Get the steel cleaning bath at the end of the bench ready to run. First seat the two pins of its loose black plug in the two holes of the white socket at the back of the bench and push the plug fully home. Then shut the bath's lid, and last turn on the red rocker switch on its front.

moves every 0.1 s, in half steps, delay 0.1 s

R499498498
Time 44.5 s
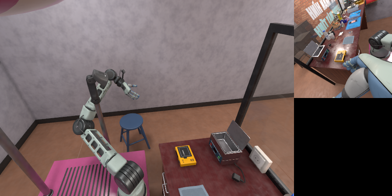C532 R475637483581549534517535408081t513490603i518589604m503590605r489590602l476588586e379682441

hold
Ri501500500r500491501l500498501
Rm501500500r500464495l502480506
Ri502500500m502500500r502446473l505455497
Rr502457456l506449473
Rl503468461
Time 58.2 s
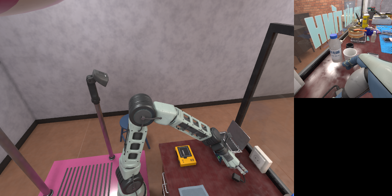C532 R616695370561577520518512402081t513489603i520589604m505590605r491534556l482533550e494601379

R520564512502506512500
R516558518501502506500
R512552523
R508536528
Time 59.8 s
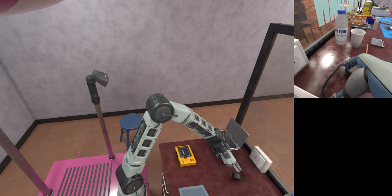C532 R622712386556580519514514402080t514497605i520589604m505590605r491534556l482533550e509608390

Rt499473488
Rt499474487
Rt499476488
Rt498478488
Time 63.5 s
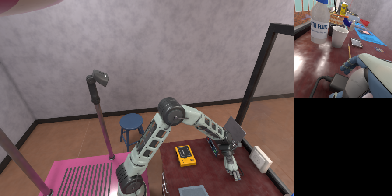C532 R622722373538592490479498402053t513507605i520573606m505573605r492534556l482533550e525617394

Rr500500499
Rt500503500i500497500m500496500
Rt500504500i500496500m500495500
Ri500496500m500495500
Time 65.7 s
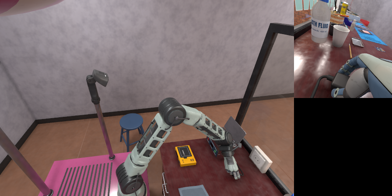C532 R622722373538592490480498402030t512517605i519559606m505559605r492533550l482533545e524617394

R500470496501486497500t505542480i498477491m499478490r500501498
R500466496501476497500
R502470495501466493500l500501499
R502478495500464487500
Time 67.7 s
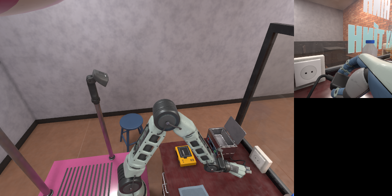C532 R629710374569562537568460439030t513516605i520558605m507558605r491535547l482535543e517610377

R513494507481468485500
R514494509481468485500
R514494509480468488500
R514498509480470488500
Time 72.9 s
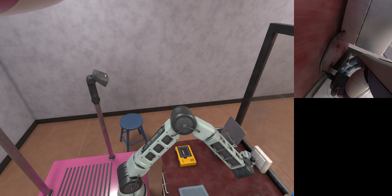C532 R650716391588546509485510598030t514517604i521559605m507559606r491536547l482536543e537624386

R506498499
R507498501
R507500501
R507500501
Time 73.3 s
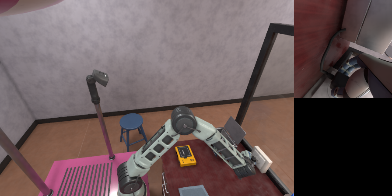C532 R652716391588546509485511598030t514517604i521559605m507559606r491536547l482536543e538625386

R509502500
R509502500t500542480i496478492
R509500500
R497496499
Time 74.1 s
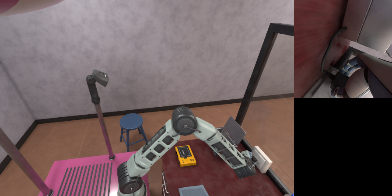C532 R653716391588546509485510598030t514517604i519560605m506559605r491536547l482536543e538625386

hold
R502498499t501546476i498474491m498476488
R504498498t502549472i498472489m498474486
R506500499t502549471
R512502501i498471488
R516500501
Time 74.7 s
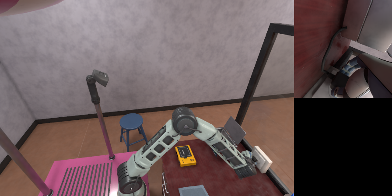C532 R653716391588546509484510598029t514518604i518560605m505559605r491536547l482536543e539625386

R519498501
R523500501
R523500501
R523498501t505550469m498474487
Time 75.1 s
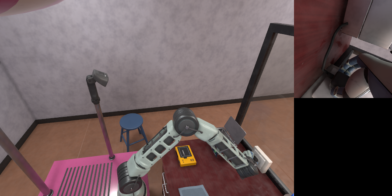C532 R656716391588546509484510598029t516517604i521560605m506558604r491536547l482536543e540627386

R525500500
R525500500
R523502501
R523502501
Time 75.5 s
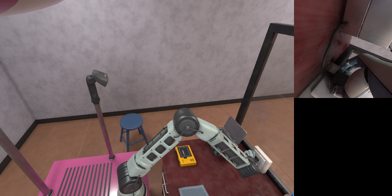C532 R657716392588546509484510598029t518518604i522560605m507558604r491536547l482536543e541627386

hold
R523504501
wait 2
R509504500t501545476i495475490m497478490
R496504497t499534487i496482495m497484494
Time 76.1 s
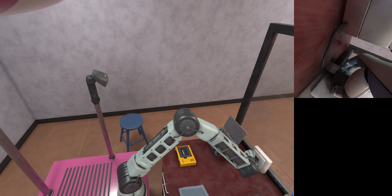C532 R657716391588546509484510598029t518518604i521560605m508558604r491536547l482536543e541627386

R496504497t499512498i500494499m498494499
Rt501499500i502501500m499500500
Rt502498500i502502500m501501500
Rt501498499i501503500m501502499
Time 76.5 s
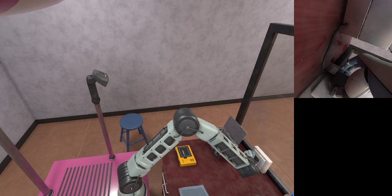C532 R657716391589546509484511598034t518515605i521562605m507560605r491536547l482536543e541627386

Rt501497499i501503500m501503499
Rt498492500i499509500m500510500r500500501l501498502
Rt496494500m499511500r500498505l500499502
Rt495497501i498503500m498506501r500499504l500499504
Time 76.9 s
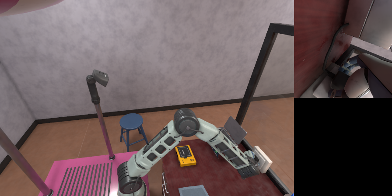C532 R657717391589546509485511598048t517509604i521570606m508569605r491535549l482534544e541627386

Rm498500500l500499502
Rt498501500i499498500m499497500r500500502l501498503
Rm499498500l501499503
Rt499501500i500499500r500500502l501499502
Rr500500502l500500502
hold
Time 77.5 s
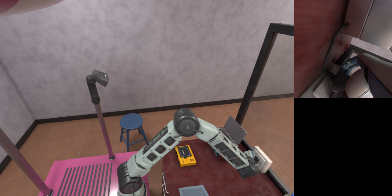C532 R657717391589546509485511598047t513510605i520569606m505569605r491534554l482532549e541627386

R496494500t500499500i500501500m500501500
R483480498r500500501
R472466494500502500500t500503500i500497500m500497500
R468454490503504501500t500507500
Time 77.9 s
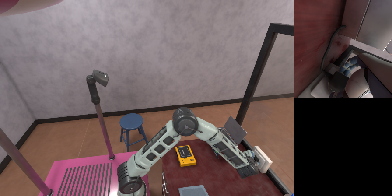C532 R654713390589546508485511598047t513509605i520569606m505569605r492534555l482532550e537624385

R468446490508506503500t500503500
R472440490516514505500t500508499i500496499m500496499
R477438491524520508500t500499500i500499500m500499500
R481436494527520508500
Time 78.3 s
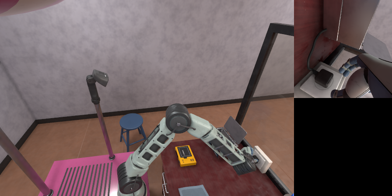C532 R648701388588548505495499600036t513516604i520564605m505565605r492534555l482532550e528616382

R480434492528522510500
R480434492528522510500
R480432492530522509500
R483434493527522508500e453476496
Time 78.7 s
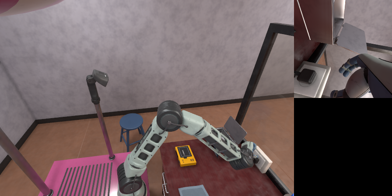C532 R644687386584554502512478597040t513513605i520565606m505565605r492534555l482532550e517610379

R481432494527524508500
R482440500528524510500
R484448508528522510500t500502500i500499500
R486454521530522509500t500501500m500499500
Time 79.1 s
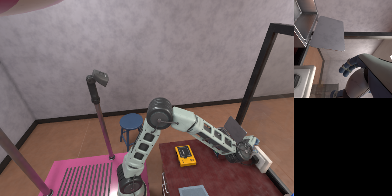C532 R641675386580560499531460586040t513513605i520565606m505565605r492534555l482532550e507605378

R489460531529522508500
R493472542527522508500
R494480553527522508500
R496484561528524510500
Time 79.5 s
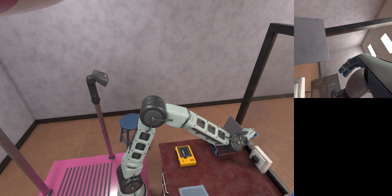C532 R639669395576565500547445569038t513514605i520565606m505564605r492534555l482532550e500603379

R497488563528524510500
R498490564527522508500
R496490565527522508500
R496488565527522508500
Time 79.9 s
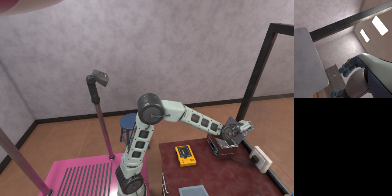C532 R639667409571571502562437547038t513514605i520565606m505564605r492534555l482532550e498603384

R497488563527524508500
R497490563528524510500
R497492563528522510500t500501500i500499500
R497504556524520508500m500499500e492516567
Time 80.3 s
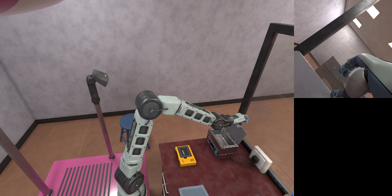C532 R638666423565575505573435522038t513514605i520564606m505564605r492534555l482532550e496604394

R497518547521516505500e496518565
R497538529513510502500
R499552507
R498552501
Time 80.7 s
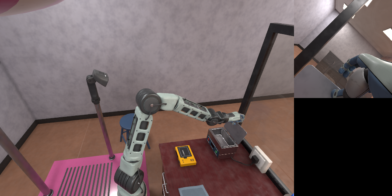C532 R638674430564576508576435509036t513515605i520564606m505563605r492534555l482532550e497607404

R500540500
R499520498
hold
R497498499
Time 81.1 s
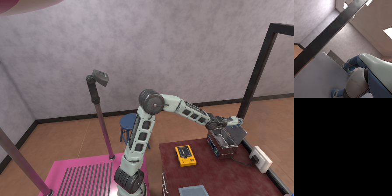C532 R638680430564576508576435510036t513515605i520564606m505563605r492534555l482532550e499609406

hold
R496496500i500495500m500496500
R480490497t500504500i500497500m500498500
R463484494t500509498i500496499m500497499r500500499l500501499
R450482495502500499500t501511498i500496499m500496499r500500498l501501498
R443488494501500497500t501510498i500495499m500496499r500500498
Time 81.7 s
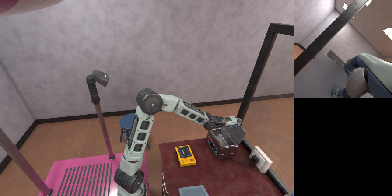C532 R633678429564576508576435509027t513520604i520559605m505560604r492534555l482533549e494606402

R439500491502500495500t500507498i499495499m500496499r500500498l500500498
R442514492502500490500t499494501i500502500m500501501r500500502l500500501
R444526493501500488500t499492502i500503501r500500502
R447532494502500486500l500499502
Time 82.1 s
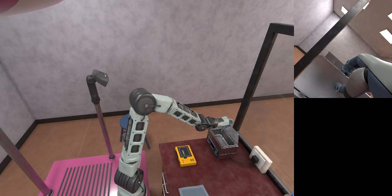C532 R621679428568573509572431509020t513524603i520557604m505557604r492534554l482533548e487603398

R454538495502500483500l500500501
R464538496501500484500l500500501
R471534497501500488500
R476530497502500490500
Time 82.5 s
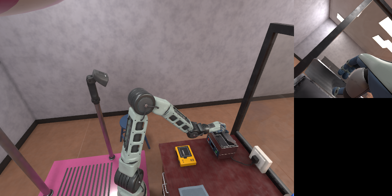C532 R612687427576564509564423508027t512519604i520559605m505559605r492534555l482533550e489604401

R480526497503500492500
R481520499501500493500
R483514498
R486510498501500497500
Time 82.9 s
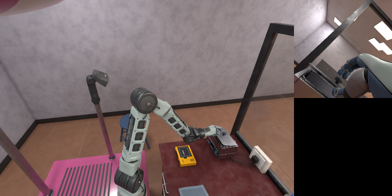C532 R608693427580560510559420508027t512519604i520559605m505559605r492534555l482533550e490606405

R487506498e498504513
R490504498e497504511
R491504500e500502504
R492504497
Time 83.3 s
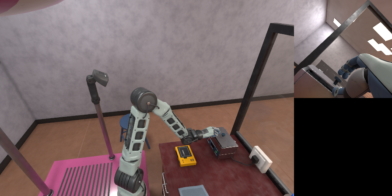C532 R606695426580559510559419507026t512520604i520559605m505559605r492534555l482533550e490606406

R490504498
R490504498
R493502499
hold
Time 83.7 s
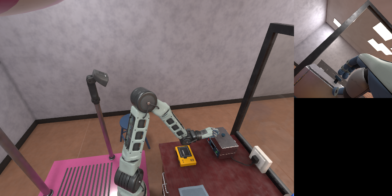C532 R604696426580559510559419507027t512520604i520559605m505559605r492534555l482533550e490606406

R497498499
hold
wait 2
R487504500498496501500t500505500i500495500m500496500
R473510501497490504500
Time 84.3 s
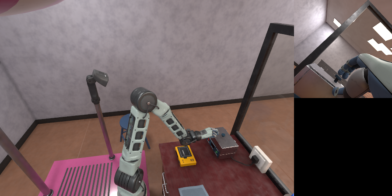C532 R603697426580559511559420508025t512520604i520558605m505558605r492534555l482533550e490606406

R462514502499484507500i500495500m500495500
R453520504498480510500t500504500i500494500m500495500
R452530512497476511500t500503500i500495500m500495500
R456538519496472513500t500504500i500494500m500495500
